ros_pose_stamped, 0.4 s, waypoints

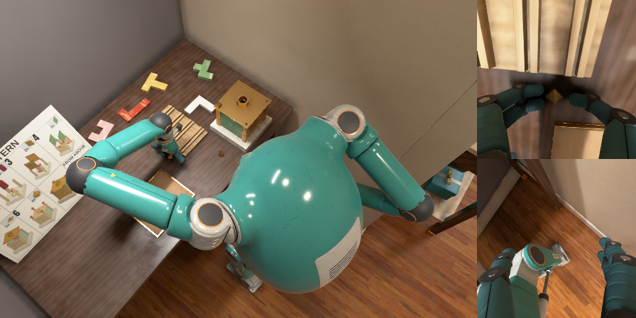R 36 -259 577, 40 -1 -91, -54 -81 -23, 126, tips 0 -75 146, 12 74 147, -12 74 147. L 431 124 804, -1 1 -100, -98 -21 1, 33, tips 0 26 129, 12 -25 131, -12 -24 130. Base. Camera -144 363 2012, 30 -31 -90, -68 -74 3
right_pose: {position: {x: 0.0361, y: -0.2587, z: 0.5769}, orientation: {x: -0.931, y: 0.302, z: -0.198, w: 0.057}}
right_gripper: {position: 0.1261}
right_thumb: {thumb_x: 0.0000, thumb_y: -0.0750, thumb_z: 0.1456}
right_index: {index_x: 0.0115, index_y: 0.0737, index_z: 0.1467}
right_middle: {middle_x: -0.0115, middle_y: 0.0737, middle_z: 0.1467}
left_pose: {position: {x: 0.4309, y: 0.1242, z: 0.8043}, orientation: {x: 0.779, y: -0.628, z: -0.006, w: 0.000}}
left_gripper: {position: 0.0332}
left_thumb: {thumb_x: 0.0000, thumb_y: 0.0256, thumb_z: 0.1290}
left_index: {index_x: 0.0115, index_y: -0.0250, index_z: 0.1306}
left_middle: {middle_x: -0.0115, middle_y: -0.0244, middle_z: 0.1304}
base: {forward: 0.0000, left: 0.0000, turn_left: 0.000}

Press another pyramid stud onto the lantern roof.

right_pose: {position: {x: 0.0360, y: -0.2588, z: 0.5768}, orientation: {x: -0.931, y: 0.302, z: -0.198, w: 0.057}}
right_thumb: {thumb_x: 0.0000, thumb_y: -0.0749, thumb_z: 0.1456}
right_index: {index_x: 0.0115, index_y: 0.0736, index_z: 0.1468}
right_middle: {middle_x: -0.0115, middle_y: 0.0736, middle_z: 0.1468}
left_pose: {position: {x: 0.4310, y: 0.1239, z: 0.8031}, orientation: {x: 0.779, y: -0.627, z: -0.004, w: 0.000}}
left_gripper: {position: 0.0246}
left_thumb: {thumb_x: 0.0000, thumb_y: 0.0214, thumb_z: 0.1290}
left_index: {index_x: 0.0115, index_y: -0.0200, index_z: 0.1306}
left_middle: {middle_x: -0.0115, middle_y: -0.0194, middle_z: 0.1304}
